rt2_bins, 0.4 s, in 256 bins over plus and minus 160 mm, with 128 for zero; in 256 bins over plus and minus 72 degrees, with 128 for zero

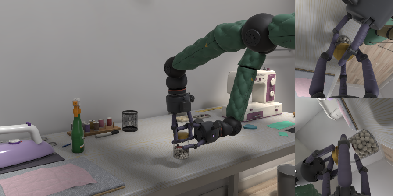R 547 -284 108, 81 59 -9, -7 -5 -100, 66. L 543 -286 127, -10 -8 -99, -99 -2 10, 54. Camera 496 867 455, 14 -98 -17, -99 -15 0

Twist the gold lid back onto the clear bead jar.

0 128 128 128 128 128 128 188 125 126 125 130 126 127 150
